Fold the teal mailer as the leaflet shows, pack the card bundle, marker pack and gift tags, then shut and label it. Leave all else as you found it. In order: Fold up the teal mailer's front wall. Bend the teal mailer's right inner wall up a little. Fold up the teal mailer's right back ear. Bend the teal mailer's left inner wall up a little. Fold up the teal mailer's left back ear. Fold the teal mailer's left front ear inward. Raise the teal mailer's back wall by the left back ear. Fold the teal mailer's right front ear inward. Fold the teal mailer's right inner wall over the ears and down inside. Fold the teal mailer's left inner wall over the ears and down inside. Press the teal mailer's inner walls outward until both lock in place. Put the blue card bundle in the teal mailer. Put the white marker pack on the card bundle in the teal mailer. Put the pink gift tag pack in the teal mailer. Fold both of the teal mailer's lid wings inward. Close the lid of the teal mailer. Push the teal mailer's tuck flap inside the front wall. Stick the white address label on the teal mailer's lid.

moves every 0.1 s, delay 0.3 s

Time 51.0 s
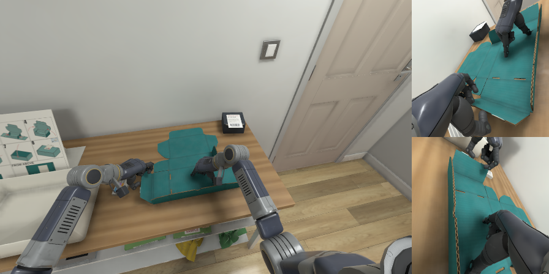C543 R499664352499600501408499538074t513486622i515606623m506544574r490540566l478539560e552634276 L439653344507599512446514417026t517480605i516422607m506456575r490460566l479461560e405624245

L502495509500506500500t503505501
Rt507512504 L501488519500511500500t502505501
Ri502504498 L505491529500513500500t499502500
Rt506512504i501505498 L511498535500515500500t497500500
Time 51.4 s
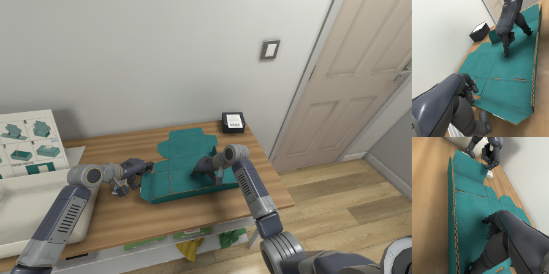C543 R500664352500600501408499538074t514486622i515606624m506544574r490540566l478539560e552634276 L439652345507599511445513418028t518483606i516422607m506456575r490460566l479461560e403623248

L513505537501516500500t497499500
Rt506512503 L511510535501516499500
Ri500504498 L504520528501515499500t499499500
Rt506512503i500503498 L498527520501514500500t499499500
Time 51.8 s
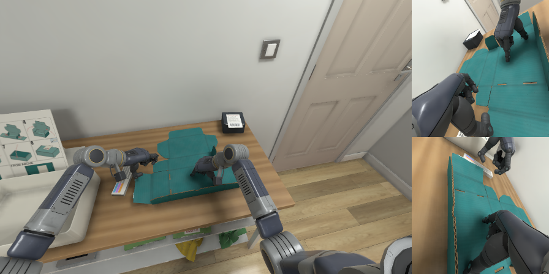C544 R499664352500600501408500538073t515487623i516607623m506544574r490540566l478539560e552634276 L442650358509599509428513432031t518485607i516422607m506456575r490460566l479461560e401613266

L497528510501510501500
Ri500503498 L499524503501506500500
Rt505512503i500503498 L500519501500503500500
L501514500
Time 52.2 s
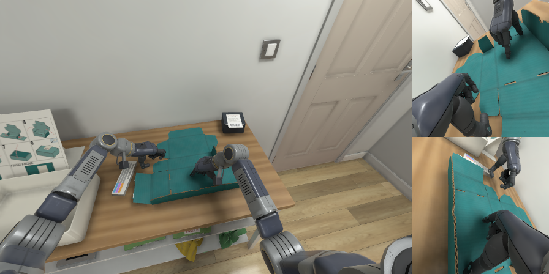C544 R499664351500600501407500538073t516487623i516608623m506544574r490540566l478539560e552633276 L444660369512599507415514449029t516484607i516422607m506456575r490460566l479461560e408609279

Ri500503498 L503507500
L506502500
L507501500
Ri500503498 L507501501e501498502
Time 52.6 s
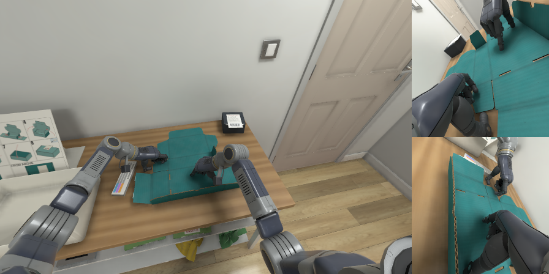C544 R499664351500600501407500538073t516488623i516608623m506544574r490540566l478539560e552634276 L444667370512599506413514453029t516483607i516422607m506456575r490460566l479461560e411610282

Ri500503498 L507501501e501498502
Ri500503498 L507500500500500499500t501499499e501500501
L507496499502500497500e500502498
Rt505513504 L506489499503500494500
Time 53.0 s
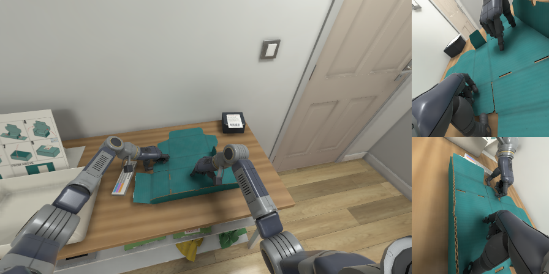C544 R500664352500600501407500538073t515487623i515607623m506544574r490540566l478539560e552634276 L446667371511599507413513453031t515485607i516422607m506456575r490460566l479461560e412609283

Rt504513504i501504498 L508481499504500491500t503498499
L512476499505500489500t504497498
Rt503514504 L515476500506500488500
Ri502504498 L514478501506499488500t501500500
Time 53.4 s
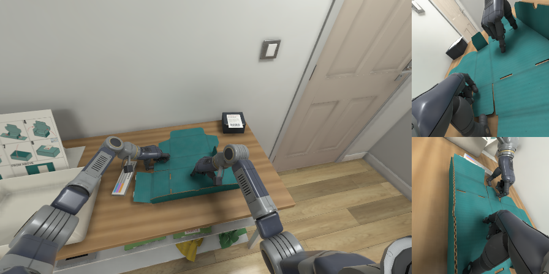C544 R500664351500600501408500538073t517487623i514607623m506544574r490540566l478539560e552634276 L448663371519598511414522454031t514485607i516422607m506456575r490460566l479461560e411610280

Rt502512503 L515482502506500488500t499501500
L518487503505500490500
L523492504502499497500t499501500
Rt501512503 L527497505498498504500
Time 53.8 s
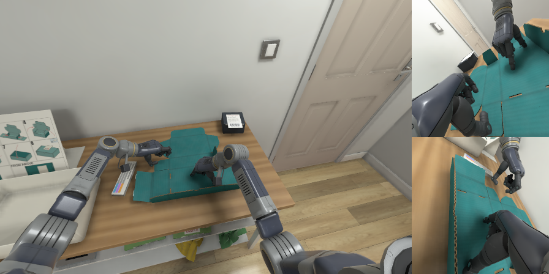C544 R499664351500600500408500538072t517488623i515608623m506544574r490540566l478539560e552634276 L455653372536591520420541457028t517483606i516422607m506456575r490460566l479461560e412614278

L527503506496496507500e503494510
L526509507495495509500
Rt501512503 L522514506494493510500
L519518506494492509500
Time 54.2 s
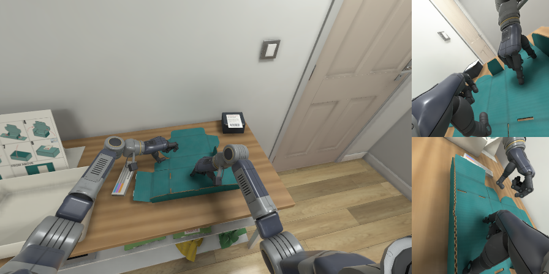C544 R499664351500600500408500538073t516488623i515608623m506544574r490540566l478539560e552634276 L466652375534592520420539454029t516483607i516422607m506456575r490460566l479461560e414614280

Rt500512503i501503498 L516521505494490509500
L511520504495490508500
L505511502497494505500
L501503500
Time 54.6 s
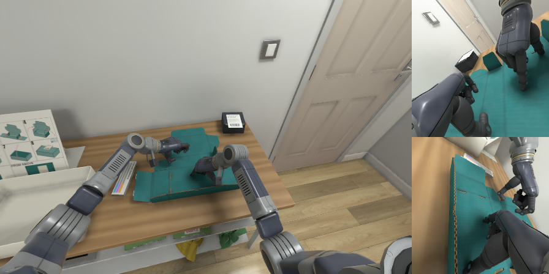C544 R499664351500600500408500538073t516488623i515608623m506544574r490540566l478539560e552634276 L473659377520597514422524443029t516483607i516422607m506456575r490460566l479461560e418611285

Rt500512503
L500500499
hold
hold
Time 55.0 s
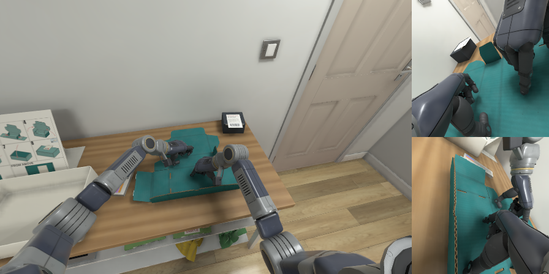C544 R499664351500600500408500539073t516488623i515608623m506544574r490540566l478539560e552634276 L475663378513599511425517436029t516483607i516422607m506456575r490460566l479461560e419611286

Rt499512503
L499495499
L494476498499499502500
L488459495497498504500e481482504
L485456486496498504500e475481499
L484461475496499504500
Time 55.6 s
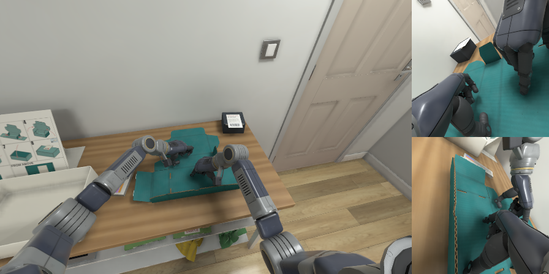C544 R499664351500600500408500539073t516488623i515608623m506544574r490540566l478539560e552634276 L474659378512599511425516436029t516483607i516422607m506456575r490460566l479461560e417609286

L483470465496499504500
L485479463496499503500
L492490477498499502500
Rt499511502 L498498492
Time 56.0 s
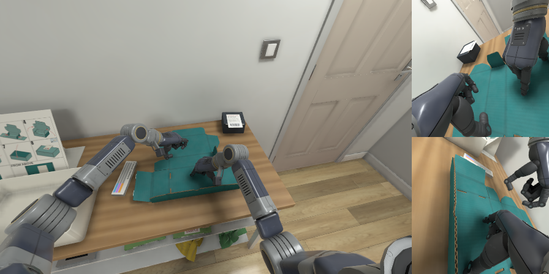C544 R499664351500600500408500539073t515488623i515608623m506544574r490540566l478539560e552634276 L467641367505600506426508433029t516483607i516422607m506456575r490460566l479461560e405604282

hold
hold
Rt499510502
Rt499509502
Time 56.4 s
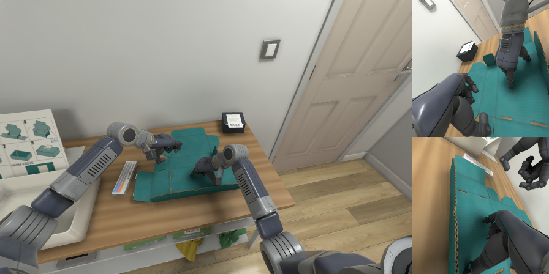C544 R499664351500600500408500539073t515487623i515608623m506544574r490540566l478539560e552634276 L464639361503600504427505432029t516483607i516422607m506456575r490460566l479461560e402604279

L501500501
Rt499508502
hold
hold
Ri501503499
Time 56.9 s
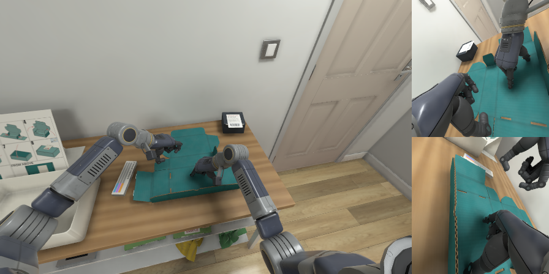C544 R499664351500600500408500539073t515487622i515608623m506544574r490540566l478539560e552634276 L465639362503600504426505432029t516483607i516422607m506456575r490460566l479461560e403604279

Rt499508502
hold
Ri501501499
Rt500508502i501499500
Rt500507502i501498500
